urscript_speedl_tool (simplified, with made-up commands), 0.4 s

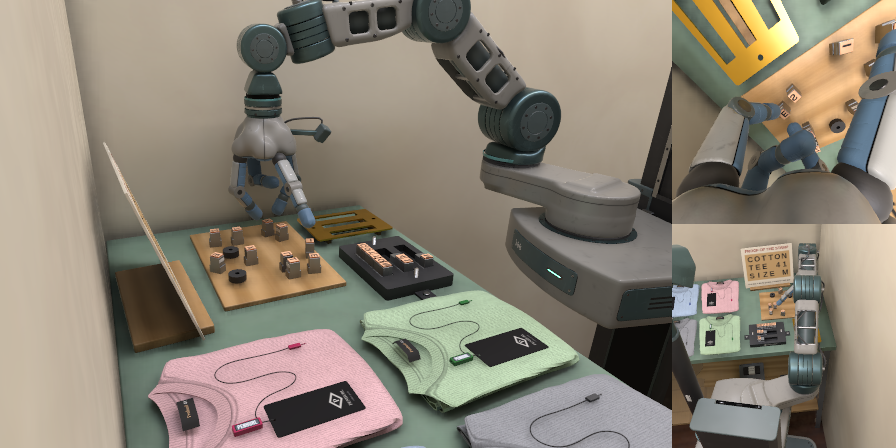R -113 293 795, 0 100 0, -79 1 -61, 20, tips 0 -20 157, 126 0 136, 0 20 158, 23 0 98. Base. Camera 353, 1 37 93, 100 -2 0

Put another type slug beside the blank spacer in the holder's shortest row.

speedl(in_tool([-0.002, -0.002, 0.044, 0.00, 0.00, 0.02]), a=5)
rq_move(222)
set_thumb([0.000, 0.000, 0.000])
set_index([0.000, 0.000, 0.000])
set_middle([0.000, 0.000, 0.000])
set_ring([0.000, 0.000, 0.000])
set_base([0.000, 0.000, 0.000])
